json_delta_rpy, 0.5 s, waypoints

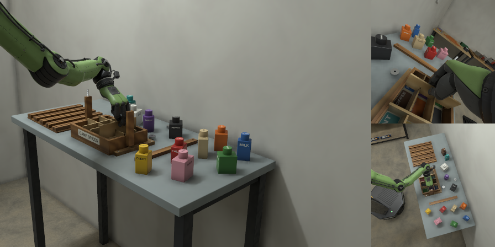R 367 -555 89, -3 -6 -100, -70 -72 6, 0, tips 15 40 124, 25 52 125, 7 52 125, -10 43 56. Base. Camera -1022 -809 557, 95 1 -32, 2 -100 4

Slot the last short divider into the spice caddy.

{"arm": {"position": {"x": 0.4, "y": 0.4, "z": -34.6}, "rotation": {"roll": 0.4, "pitch": 0.2, "yaw": 0.0}, "grip": 0.01, "thumb": {"thumb_x": 6.4, "thumb_y": 39.2, "thumb_z": -22.6}, "index": {"index_x": -7.0, "index_y": -21.0, "index_z": -11.3}, "middle": {"middle_x": -2.4, "middle_y": -19.2, "middle_z": -12.0}, "ring": {"ring_x": 0.0, "ring_y": 0.1, "ring_z": 0.0}}}
